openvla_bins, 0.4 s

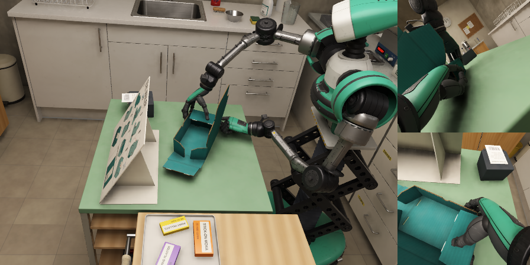R -9 -63 1442, 13 98 17, -93 6 37, 85, tips 16 -2 125, 21 98 125, 4 99 125, -12 99 121, -28 94 107. L 102 -1 1499, -67 47 57, 69 68 25, 0, tips 33 -78 94, 29 -110 121, 5 -40 64, -10 -37 59, -22 -37 54. Base. Camera 1683, 9 -80 -60

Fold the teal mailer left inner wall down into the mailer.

128 130 127 130 133 140 227 128 126 128 128 129 129 128 128 128 128 128 128 128 128 128 126 127 128 129 117 120 0 128 128 128 128 128 128 128 128 128 128 128 128 128 128 128 128 128 128
